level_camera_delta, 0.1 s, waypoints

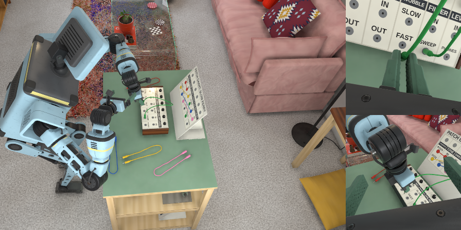R -138 1238 1018, 38 27 88, 91 -29 -30, 110. L -54 1473 1157, 31 95 -2, 17 -8 -98, 10. Base. Camera 2350, 7 81 59, 100 -8 0

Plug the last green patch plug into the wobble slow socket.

R500500500 L530505495511503469490 B500500501
